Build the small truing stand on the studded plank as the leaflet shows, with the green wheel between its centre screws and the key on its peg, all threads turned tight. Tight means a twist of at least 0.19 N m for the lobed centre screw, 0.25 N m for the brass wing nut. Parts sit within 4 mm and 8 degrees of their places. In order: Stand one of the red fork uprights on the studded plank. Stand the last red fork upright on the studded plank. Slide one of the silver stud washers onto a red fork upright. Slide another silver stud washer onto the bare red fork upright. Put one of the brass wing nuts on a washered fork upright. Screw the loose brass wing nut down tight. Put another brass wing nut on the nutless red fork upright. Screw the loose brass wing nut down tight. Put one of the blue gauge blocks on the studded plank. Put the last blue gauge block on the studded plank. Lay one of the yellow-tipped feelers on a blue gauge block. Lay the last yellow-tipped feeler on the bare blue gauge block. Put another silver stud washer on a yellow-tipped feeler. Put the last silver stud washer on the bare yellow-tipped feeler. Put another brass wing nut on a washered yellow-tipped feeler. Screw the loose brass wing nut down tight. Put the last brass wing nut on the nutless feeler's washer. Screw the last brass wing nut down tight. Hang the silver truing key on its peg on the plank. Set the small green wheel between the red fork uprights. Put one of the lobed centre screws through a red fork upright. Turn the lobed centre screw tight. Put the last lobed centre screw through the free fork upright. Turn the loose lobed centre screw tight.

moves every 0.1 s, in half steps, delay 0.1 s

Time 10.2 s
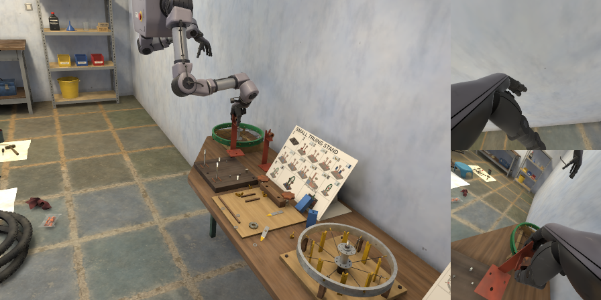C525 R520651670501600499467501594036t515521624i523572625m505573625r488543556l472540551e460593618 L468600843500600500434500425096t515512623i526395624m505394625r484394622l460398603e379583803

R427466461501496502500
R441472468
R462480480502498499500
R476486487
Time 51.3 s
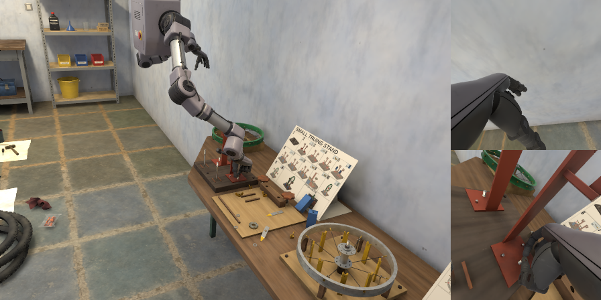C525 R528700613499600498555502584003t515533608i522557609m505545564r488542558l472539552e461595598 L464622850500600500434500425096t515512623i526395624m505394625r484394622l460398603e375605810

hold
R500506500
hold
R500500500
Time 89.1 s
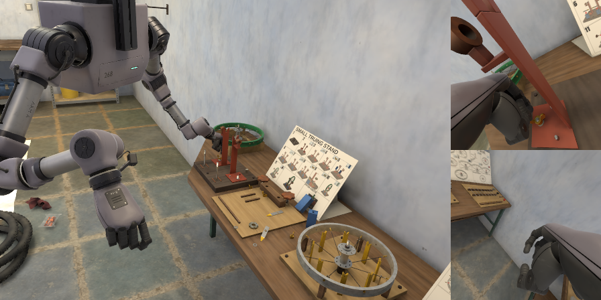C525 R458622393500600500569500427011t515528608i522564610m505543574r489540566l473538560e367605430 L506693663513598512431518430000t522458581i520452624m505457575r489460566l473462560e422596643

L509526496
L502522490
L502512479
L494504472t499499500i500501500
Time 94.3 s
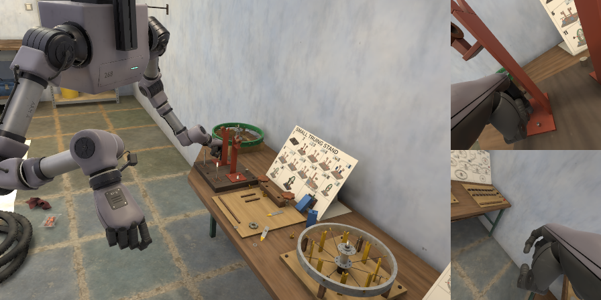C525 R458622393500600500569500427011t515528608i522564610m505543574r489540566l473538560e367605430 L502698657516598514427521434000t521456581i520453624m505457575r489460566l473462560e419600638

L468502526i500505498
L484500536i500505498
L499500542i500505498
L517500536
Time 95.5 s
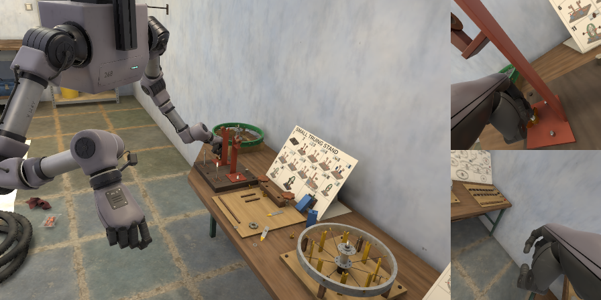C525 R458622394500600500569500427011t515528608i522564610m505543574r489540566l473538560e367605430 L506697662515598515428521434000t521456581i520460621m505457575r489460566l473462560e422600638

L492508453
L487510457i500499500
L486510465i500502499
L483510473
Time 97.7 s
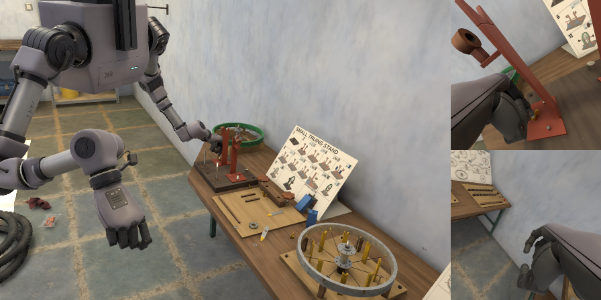C525 R458622393500600500569500427011t515528608i522564610m505543574r489540566l473538560e367605430 L502693659516598514428521434000t521456581i520461621m505457575r489460566l473462560e418596643

Li501492504
hold
hold
B500501501
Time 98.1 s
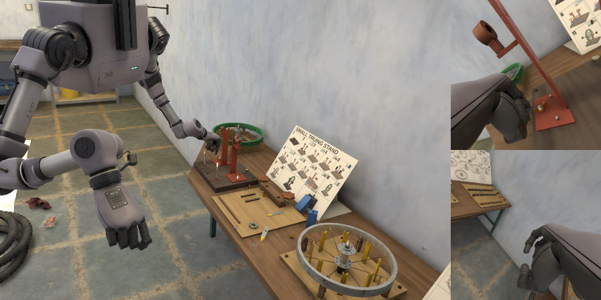C525 R458622393500600500569500427011t515528608i522564610m505543574r489540566l473538560e367605430 L498692662516598514428521434000t521456581i520453624m505457575r489460566l473462560e416593645

B496505508
B489513522
L498498505 B480523539
B472531554
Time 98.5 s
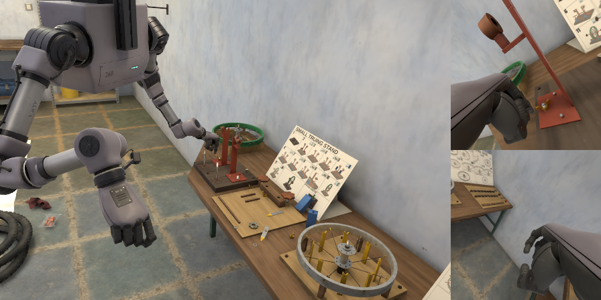C525 R463621399500600500572500430011t515528608i522564610m505543574r489540566l473538560e372605434 L492693669515598514430521432000t521456581i520453625m505457575r489460566l473462560e409593651

B466538565
B462541572
B461542575
B461542575
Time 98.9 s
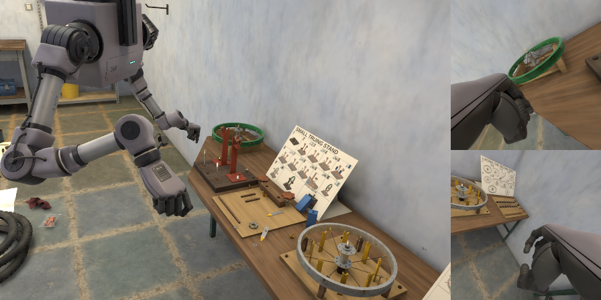C525 R477622427500600500582500442011t515528608i522564610m505543574r489540566l473538560e381605446 L464692698512598517442521421000t521456581i520453625m505457575r489460566l473462560e387593666

B464539569
B469534559
B477526545
B485517530
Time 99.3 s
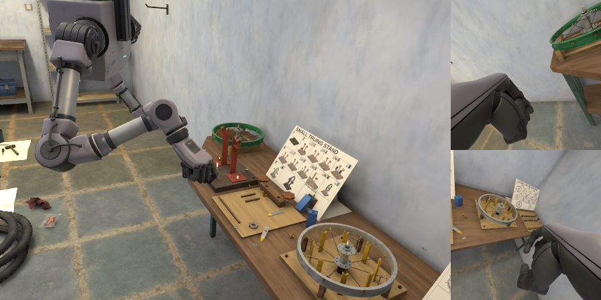C525 R489622465500600500591500459011t515528608i522564610m505543574r489540566l473538560e392605464 L423692729509598519458521412000t521456581i520453625m505457575r489460566l473462560e354592681

B493507514
hold
hold
hold
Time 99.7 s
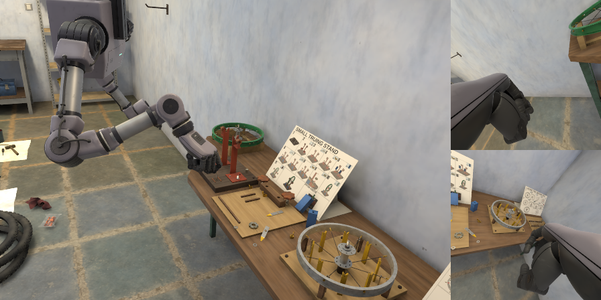C525 R492622476500600500594500465011t515528608i522564610m505543574r489540566l473538560e394605469 L410692735508598519463521409000t521456581i520453625m505457575r489460566l473462560e344592684

hold
hold
hold
L509476487
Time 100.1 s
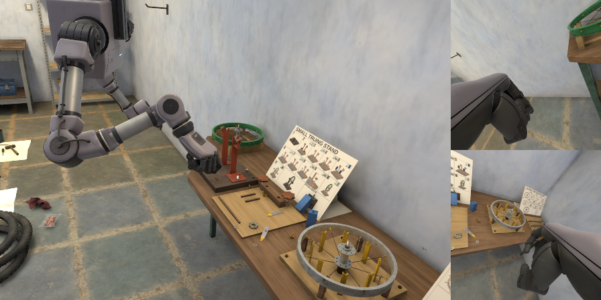C525 R492622475500600500593500464011t515528608i522564610m505543574r489540566l473538560e394605469 L411692734508598519463521409000t521456581i520453625m505457575r489460566l473462560e345593683

L522454470
L542456443
L560470420500502500500
L573486405500514500500
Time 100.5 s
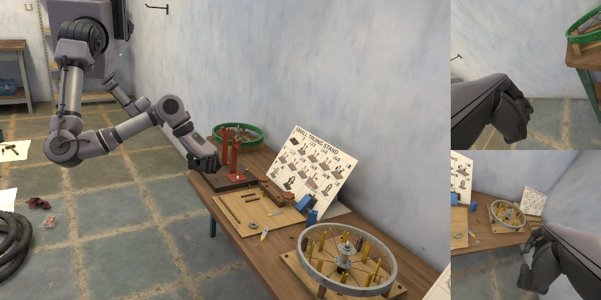C525 R492622476500600500594500465011t515528608i522564610m505543574r489540566l473538560e394605469 L415686729508598520463521409000t521456581i520453625m505457575r489460566l473462560e342590684

L574494407500530500500
L571500410500544500500
L570500408500554500500
L571500406499560498500
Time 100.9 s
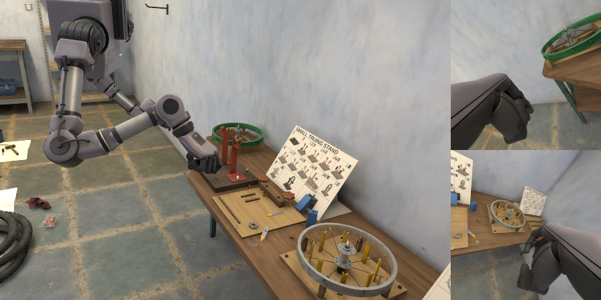C525 R492622475500600500593500465011t515528608i522564610m505543574r489540566l473538560e394605469 L432684707512598518443521420000t521456581i520453625m505457575r489460566l473462560e343600671

L570500408497560499500
L574500407497562499500
L573500409497562499500
L567500416498558501500
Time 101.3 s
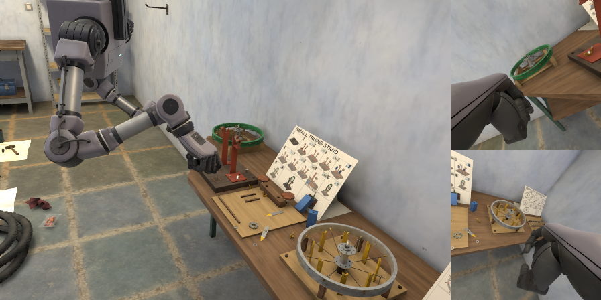C525 R492622475500600500593500465011t515528608i522564610m505543574r489540566l473538560e394605469 L446684688518598511416521450000t521456581i520453625m505457575r489460566l473462560e346606664

L564500424500554500500
L566504432499550498500
L574506440499550498500
L581510445500552500500
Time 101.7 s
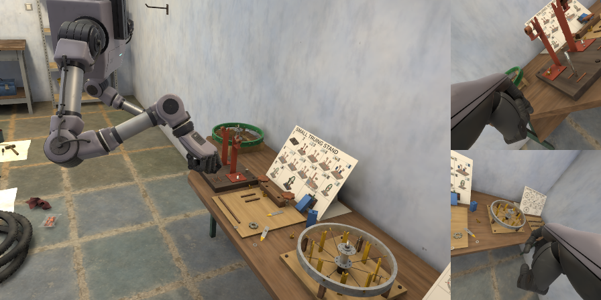C525 R492622475500600500593500465011t515528608i522564610m505543574r489540566l473538560e394605469 L460684673521598503404521484000t521456581i520453625m505457575r489460566l473462560e354613656

L594514455500556500500
L606520462500560500500
L615524478499562503500
L610526491499560503500
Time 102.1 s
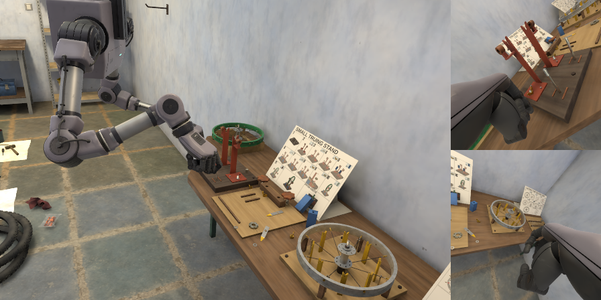C525 R492622475500600500593500464011t515528608i522564610m505543574r489540566l473538560e394605469 L480688663521598496405521522000t521456581i520453625m505457575r489460566l473462560e376619660

L599524501500552500500
L579520505500542500500
L544512504498524501500
hold
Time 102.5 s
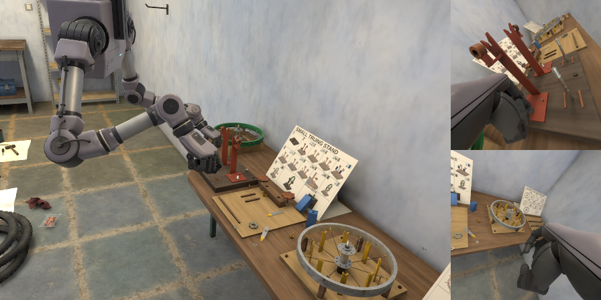C525 R492622475500600500593500464011t515528608i522564610m505543574r489540566l473538560e394605469 L497692662518598490416521551000t521456581i520453625m505457575r489460566l473462560e397618663

L496502502501502502500
hold
hold
hold
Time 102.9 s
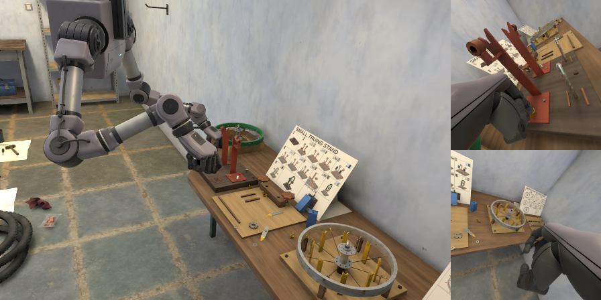C525 R492622475500600500593500465011t515528608i522564610m505543574r489540566l473538560e394605469 L499693663517598489418521554000t521456581i520453625m505457575r489460566l473462560e401618664

hold
L500508500
L502514499
L499520498
L497522499
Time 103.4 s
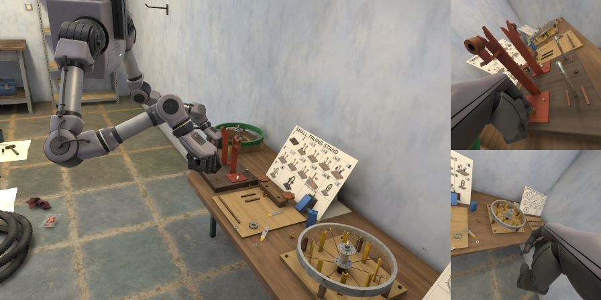C525 R492622475500600500593500465011t515528608i522564610m505543574r489540566l473538560e394605469 L499694663517598489418521554000t521456581i520453625m505457575r489460566l473462560e403618663

L496522502
L501516502
L503508507
L505504511
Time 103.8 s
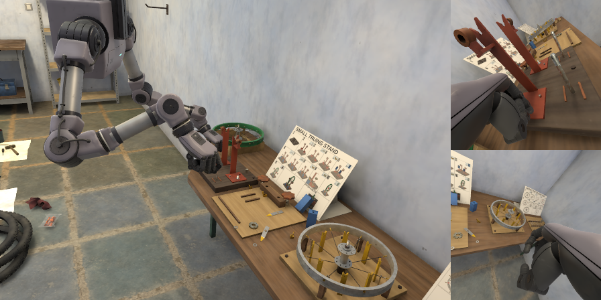C525 R492622475500600500593500465011t515528608i522564610m505543574r489540566l473538560e394605469 L499698663517598488418521554000t521456581i520453625m505457575r489460566l473462560e405617662

L507500515
L508500514
L510498513
L515498513
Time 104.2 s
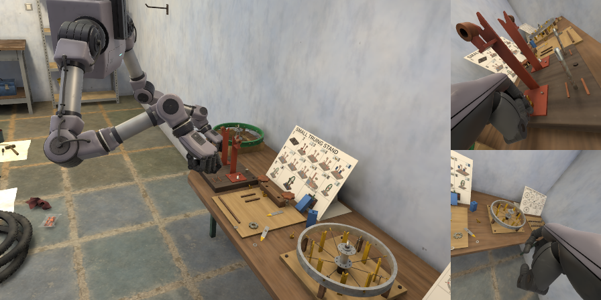C525 R492622475500600500593500465011t515528608i522564610m505543574r489540566l473538560e394605469 L500699665517598488418521554000t521456581i520453625m505457575r489460566l473462560e407617663

L517498512
L520498511
L518498511
L518498510i500497501
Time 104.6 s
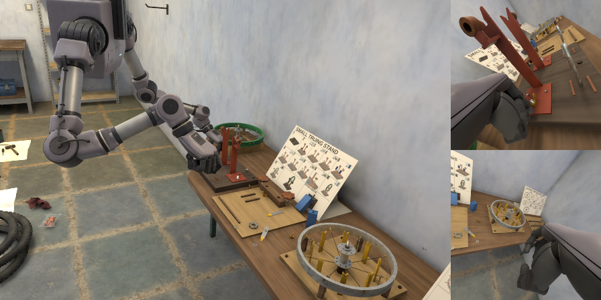C525 R491622475500600500594500465011t515528608i522564610m505543574r489540566l473538560e394605469 L502699667517598488418520554000t521456581i520455624m505457575r489460566l473462560e410616664

L514498507
L509500500i500495502
L506500499
hold
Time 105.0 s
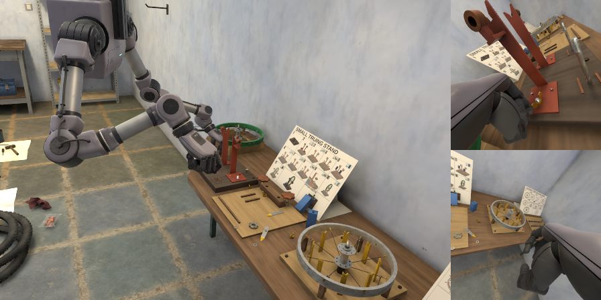C525 R492622475500600500594500465011t515528608i522564610m505543574r489540566l473538560e394605469 L505698668517598489418521554000t521456581i520454624m505457575r489460566l473462560e414615664

hold
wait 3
L498502496
L500502496
hold
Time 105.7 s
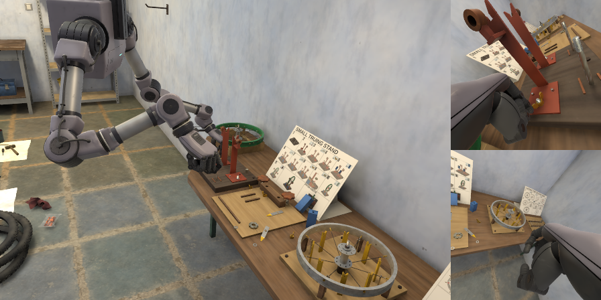C525 R492622475500600500594500465011t515528608i522564610m505543574r489540566l473538560e394605469 L505698668517598489418521554000t521456581i520453625m505457575r489460566l473462560e414614664

hold
hold
L498500492
L496500486
L498502486
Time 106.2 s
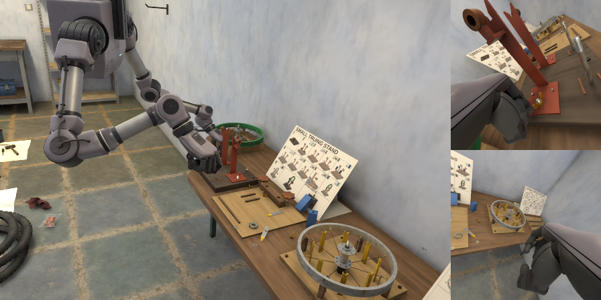C525 R492622475500600500594500465011t515528608i522564610m505543574r489540566l473538560e394605469 L505698668517598489418521554000t521456581i520453624m505457575r489460566l473462560e414615664

L500504487
L503504488
L505502487i500495502
L508502488
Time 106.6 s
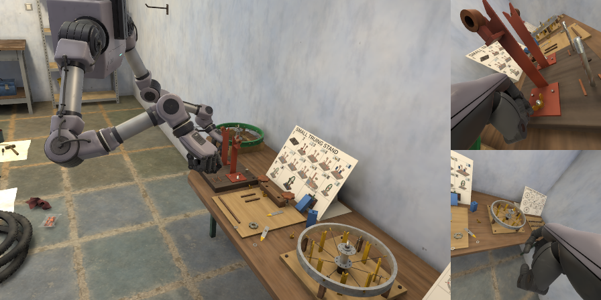C525 R492622476500600500594500465011t515528608i522564610m505543574r489540566l473538560e394605469 L506698667517598489418521554000t521456581i520455624m505457575r489460566l473462560e415615663

L511502486i500496501
L516500491i500501500
L518498485
L512500477
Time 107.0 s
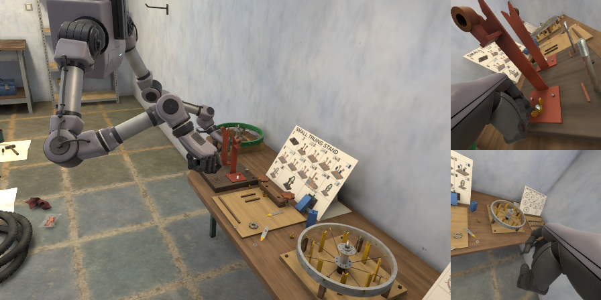C525 R492622475500600500593500465011t515528608i522564610m505543574r489540566l473538560e394605469 L509699664517598489418521554000t521456581i520452625m505457575r489460566l473462560e418614661

L505500473
L497500475i500501500
L492500477
L486500480
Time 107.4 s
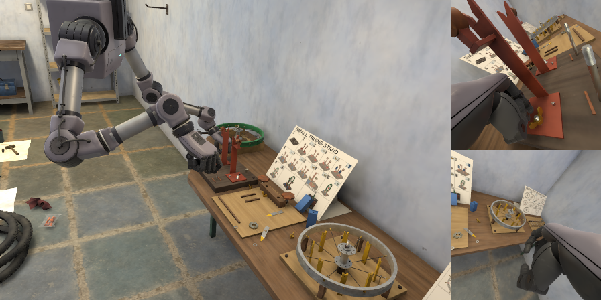C525 R492622475500600500593500465011t515528608i522564610m505543574r489540566l473538560e394605469 L510699660517598489418521554000t521456581i520452625m505457575r489460566l473462560e417616658

L484498483
L480500489
L480502496
L483502497
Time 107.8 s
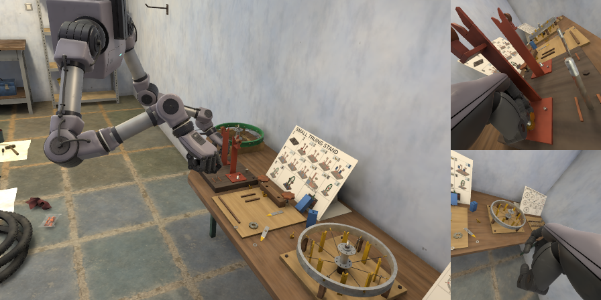C525 R492622475500600500593500465011t515528608i522564610m505543574r489540566l473538560e394605469 L506698656517598489418521554000t521456581i520454624m505457575r489460566l473462560e412618657

L484502499
L485502500
L492500502
hold
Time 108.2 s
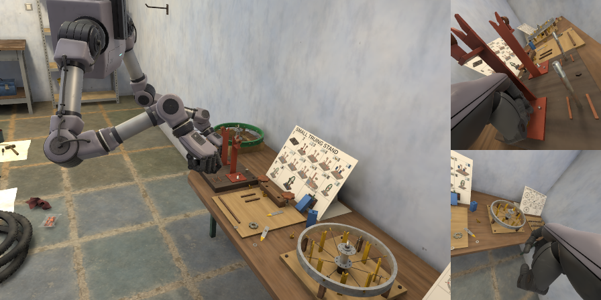C525 R492622475500600500594500465011t515528608i522564610m505543574r489540566l473538560e394605469 L503699656517598489418521554000t521456581i520453624m505457575r489460566l473462560e408619657

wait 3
L501500502
Li500499500
L502498504
Li500498501
hold
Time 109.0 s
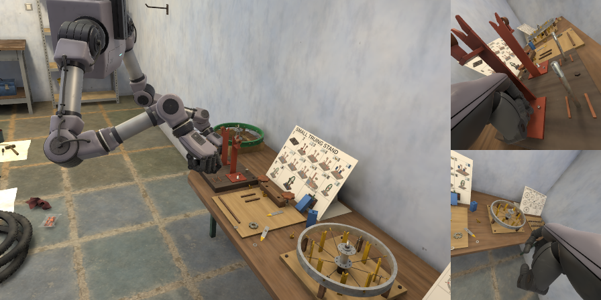C525 R492622475500600500593500465011t515528608i522564610m505543574r489540566l473538560e394605469 L503699656517598489418521554000t521456581i520455624m505457575r489460566l473462560e408618657

hold
L502500505i500497501
L503500507i500497501
L502500508
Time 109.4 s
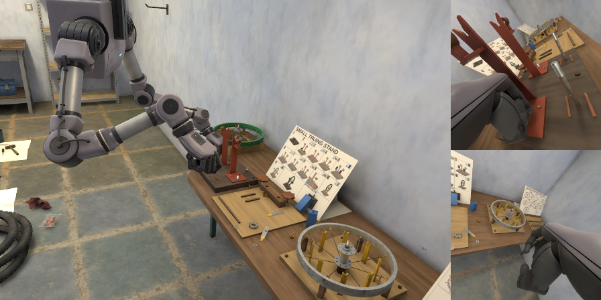C525 R492622475500600500594500465011t515528608i522564610m505543574r489540566l473538560e394605469 L503699656517598489418521554000t521456581i520454624m505457575r489460566l473462560e408618657

L499498507i500497501
L496498506i500497501
L494498505
L490500507
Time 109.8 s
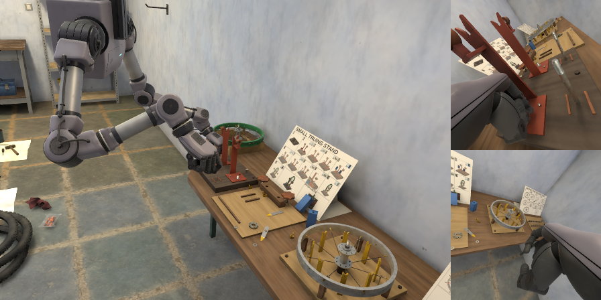C525 R492622475500600500593500465011t515528608i522564610m505543574r489540566l473538560e394605469 L502699657517598488418521554000t521456581i521452625m505457575r489460566l473462560e407618658

L487500510
L484500514
L482500519
L488500521i500501500
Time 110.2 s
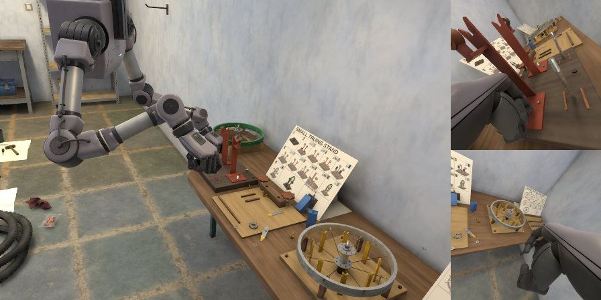C525 R492622475500600500594500465011t515528608i522564610m505543574r489540566l473538560e394605469 L500698659517598489418521554000t521456581i521452625m505457575r489460566l473462560e405618660

L496500524
L504500527
L508500523
L513500518
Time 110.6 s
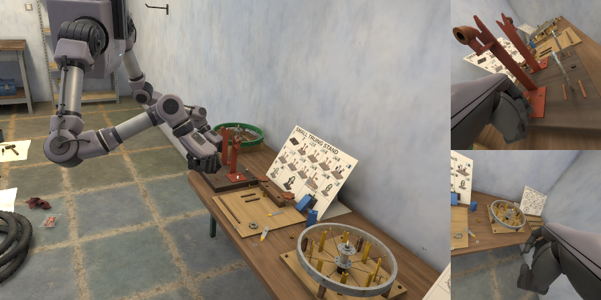C525 R492622475500600500594500465011t515528608i522564610m505543574r489540566l473538560e394605469 L499698664517598489418521554000t521456581i520452625m505457575r489460566l473462560e406617663

L517500514
L519500509
L520500504
L516498501i500499500
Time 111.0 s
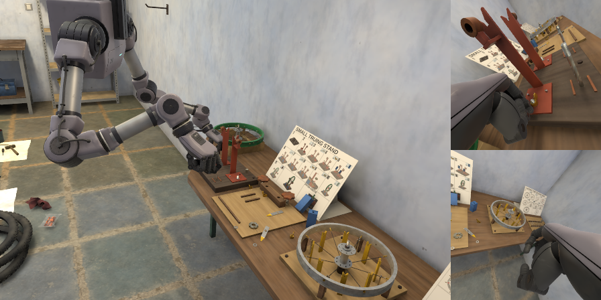C525 R492622475500600500594500465011t515528608i522564610m505543574r489540566l473538560e394605469 L502699667517598488418521554000t521456581i520454624m505457575r489460566l473462560e411615664

L517498503i500498501
L513498500i500498501
L511500499
Li501494502
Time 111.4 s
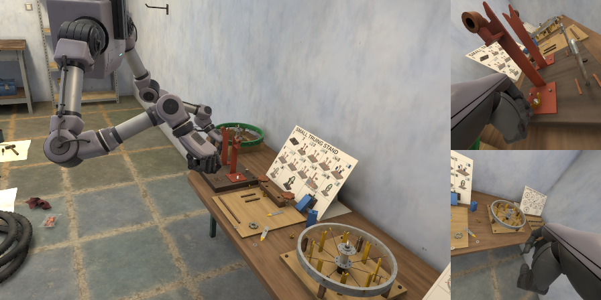C525 R491622475500600500594500465011t515528608i522564610m505543574r489540566l473538560e394605469 L504699668517598489418520554000t521456581i520459622m505457575r489460566l473462560e413615664

hold
Li501494502
hold
Li500494502
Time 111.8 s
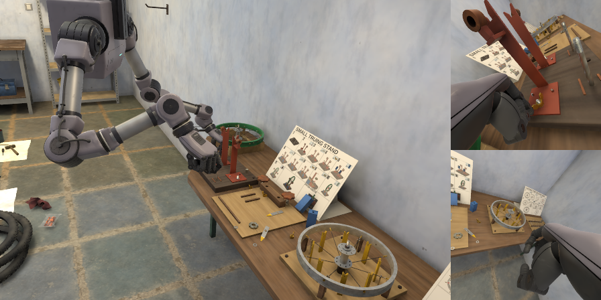C525 R492622475500600500593500465011t515528608i522564610m505543574r489540566l473538560e394605469 L505698668517598489418521554000t521457581i520456623m505457575r489460566l473462560e414615664

L499502494
L499502489i501494502
Li501493502
L501502488
L506502489
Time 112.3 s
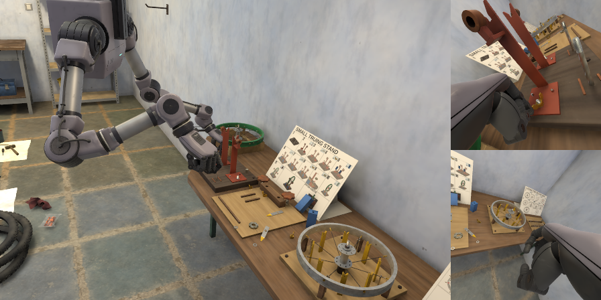C525 R492622476500600500594500465011t515528608i522564610m505543574r489540566l473538560e394605469 L505698668517598489418520554000t521457581i520457623m505457575r489460566l473462560e414615664

L509502487i501490503
L513500485i501488504
L516500482
L518502476i501487504
